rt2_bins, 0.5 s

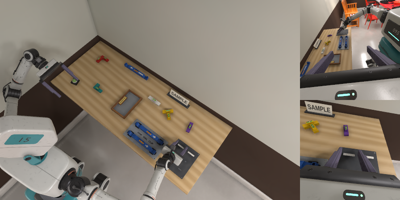R 558 -583 42, 75 -14 -64, -18 -98 0, 61. L 452 126 364, -10 -86 -51, -99 10 2, 128. Base. Camera 95 -633 1439, 41 24 -88, 48 -87 -2

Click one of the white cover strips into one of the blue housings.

0 129 129 121 127 129 130 166 128 128 128 128 128 128 0 128 128 128
